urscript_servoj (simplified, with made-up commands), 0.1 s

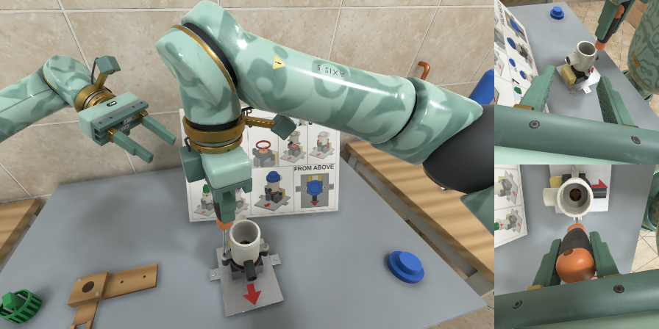R joints 109 -2 -75 92 -131 132 106, 405 78 229, 0 0 -100, -85 -53 0, 33. L joints 93 58 -69 84 -69 106 -108, 503 224 262, -23 -85 -46, -97 26 0, 54. Torso joints 240. Base. Head 8 39. Camera 194 12 486, 77 10 -63, 13 -99 0
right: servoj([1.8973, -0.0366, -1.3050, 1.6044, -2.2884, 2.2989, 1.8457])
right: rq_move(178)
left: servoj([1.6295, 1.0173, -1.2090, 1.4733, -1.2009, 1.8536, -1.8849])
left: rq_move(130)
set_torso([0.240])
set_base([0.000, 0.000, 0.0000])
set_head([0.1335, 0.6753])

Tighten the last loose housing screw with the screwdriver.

right: servoj([1.8467, -0.0427, -1.2732, 1.6146, -2.3645, 2.3544, 2.3088])
right: rq_move(201)
left: servoj([1.6245, 1.0145, -1.2121, 1.4678, -1.2018, 1.8534, -1.8910])
set_torso([0.242])
set_base([0.000, 0.000, -0.0003])
